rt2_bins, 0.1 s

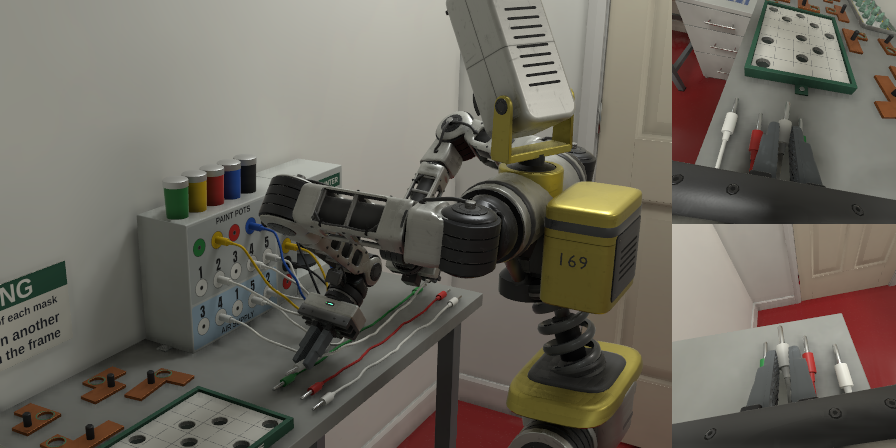R 361 -294 53, 6 -81 -58, -100 -7 -1, 12. L 365 182 52, 8 81 -58, 100 -9 1, 12. Base. Camera -439 1338 756, 51 -80 -31, -84 -54 0

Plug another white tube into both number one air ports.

0 125 132 137 129 126 142 254 126 127 135 127 128 113 254 128 128 128
